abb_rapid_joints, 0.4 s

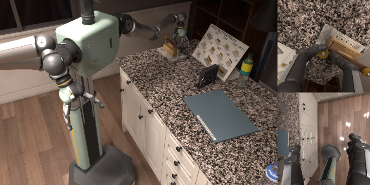R joints 39 114 -4 138 -75 26 -104, 380 -384 451, 43 8 -90, -38 -89 -26, 126, tips 0 -75 145, 23 74 147, 0 74 147, -23 74 147. L joints 9 54 95 43 -63 -104 -30, 151 859 140, 2 1 -100, -100 -2 -2, 27, tips 0 21 144, 23 0 139, 0 -23 148, -23 -78 145. Torso joints 919. Base. Camera 989 -878 1187, -45 63 -63, 81 58 1
T_ROB_R: MoveAbsJ [39.3,113.9,-3.9,138.4,-75.1,26.5,-104.1], vmax, fine, tool0;
T_ROB_R: g_MoveTo 126.1;
T_ROB_R: Set_thumb [0.0,-75.3,145.1];
T_ROB_R: Set_index [23.0,73.7,146.7];
T_ROB_R: Set_middle [0.0,73.7,146.7];
T_ROB_R: Set_ring [-23.0,73.7,146.7];
T_ROB_L: MoveAbsJ [9.4,54.5,95.1,43.0,-63.0,-104.1,-29.7], vmax, fine, tool0;
T_ROB_L: g_MoveTo 27.0;
T_ROB_L: Set_thumb [0.0,21.4,144.4];
T_ROB_L: Set_index [23.0,0.5,139.3];
T_ROB_L: Set_middle [0.0,-23.3,147.7];
T_ROB_L: Set_ring [-23.0,-78.0,144.8];
Set_torso [919.3];
Set_base [0.0,0.0,0.0];

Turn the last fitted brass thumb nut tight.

T_ROB_R: MoveAbsJ [39.4,113.9,-4.0,138.4,-75.1,26.5,-104.2], vmax, fine, tool0;
T_ROB_R: Set_index [23.0,73.6,146.8];
T_ROB_R: Set_middle [0.0,73.6,146.8];
T_ROB_R: Set_ring [-23.0,73.6,146.8];
T_ROB_L: MoveAbsJ [9.4,54.5,95.0,42.9,-63.0,-104.0,-29.7], vmax, fine, tool0;
T_ROB_L: g_MoveTo 50.2;
T_ROB_L: Set_thumb [0.0,37.7,144.1];
T_ROB_L: Set_index [23.0,-30.1,145.7];
T_ROB_L: Set_middle [0.0,-33.4,146.8];
T_ROB_L: Set_ring [-23.0,-94.7,135.6];
Set_base [-0.1,0.1,0.0];
